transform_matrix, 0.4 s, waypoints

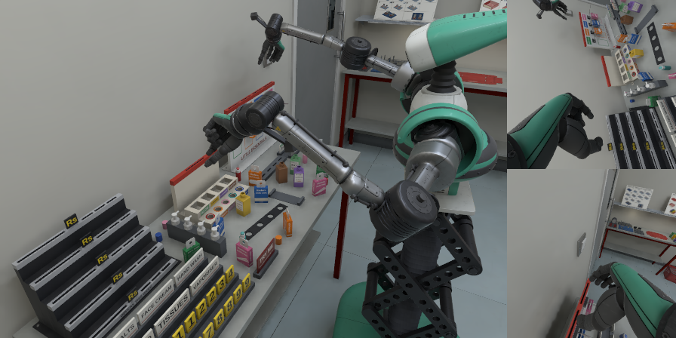R 691 -442 1247, 45 -8 -89, -19 -98 -1, 67, tips 15 6 124, 21 87 126, 4 88 125, -12 88 121, -27 88 109. L 533 450 1252, 64 27 -72, -38 92 1, 24, tips 15 -20 124, 15 -74 126, 6 -43 74, -10 -40 66, -22 -39 59. Base. Camera 162 1148 1675, 30 -81 -51, -94 -34 -3
right matrix: 0.870 -0.192 0.454 0.691 -0.176 -0.981 -0.077 -0.442 0.461 -0.013 -0.888 1.247; gripper: 0.067; thumb: 0.015 0.006 0.124; index: 0.021 0.087 0.126; middle: 0.004 0.088 0.125; ring: -0.012 0.088 0.121; little: -0.027 0.088 0.109
left matrix: -0.666 -0.380 0.642 0.533 -0.269 0.925 0.269 0.450 -0.696 0.006 -0.718 1.252; gripper: 0.024; thumb: 0.015 -0.020 0.124; index: 0.015 -0.074 0.126; middle: 0.006 -0.043 0.074; ring: -0.010 -0.040 0.066; little: -0.022 -0.039 0.059
base: 0.000 0.000 0.000

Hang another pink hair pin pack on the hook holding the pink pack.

right matrix: 0.871 -0.190 0.453 0.693 -0.174 -0.982 -0.077 -0.440 0.459 -0.012 -0.888 1.247; thumb: 0.015 0.005 0.124; little: -0.027 0.090 0.109
left matrix: -0.667 -0.381 0.640 0.536 -0.271 0.925 0.268 0.452 -0.694 0.006 -0.720 1.250; index: 0.015 -0.074 0.125; middle: 0.006 -0.044 0.074; little: -0.021 -0.039 0.059
